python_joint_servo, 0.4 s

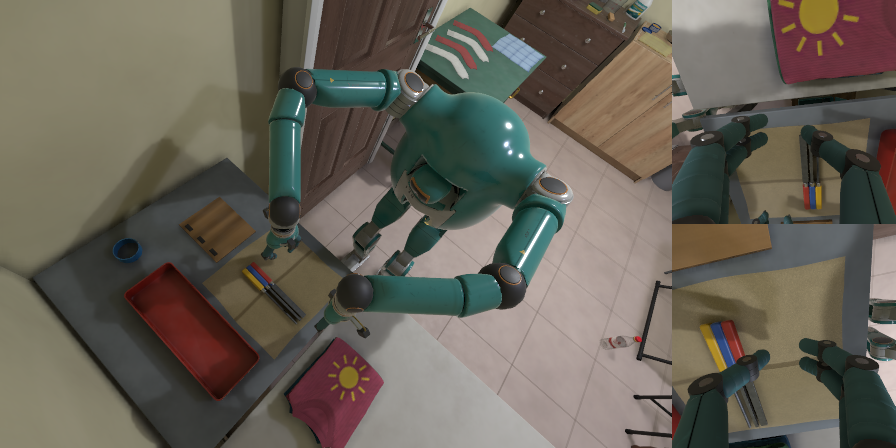R joints 111 56 -101 85 105 -69 -126, 555 -195 61, -2 0 -100, -99 13 2, 31, tips 0 -24 144, 12 24 145, -12 24 146. L joints 111 31 -87 58 -78 83 40, 598 42 103, -2 0 -100, 99 -16 -2, 36, tips 0 27 146, 12 -26 147, -12 -26 147. Torso joints 437. Base. Camera 838 44 924, -47 -19 -86, -66 73 20
right.servo_j([1.931, 0.985, -1.765, 1.475, 1.831, -1.204, -2.192])
right.gripper.move(0.031)
right.move_thumb(0.000, -0.024, 0.144)
right.move_index(0.012, 0.024, 0.145)
right.move_middle(-0.012, 0.024, 0.146)
left.servo_j([1.938, 0.540, -1.515, 1.006, -1.365, 1.454, 0.697])
left.gripper.move(0.036)
left.move_thumb(0.000, 0.027, 0.146)
left.move_index(0.012, -0.026, 0.147)
left.move_middle(-0.012, -0.026, 0.147)
torso.move(0.437)
base.move(0.000, 0.000, 0.000)

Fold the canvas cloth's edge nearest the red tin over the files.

right.servo_j([1.931, 0.988, -1.764, 1.479, 1.834, -1.208, -2.195])
right.gripper.move(0.036)
right.move_thumb(0.000, -0.027, 0.146)
right.move_index(0.012, 0.026, 0.146)
right.move_middle(-0.012, 0.026, 0.147)
left.servo_j([1.921, 0.409, -1.524, 0.915, -1.384, 1.421, 0.731])
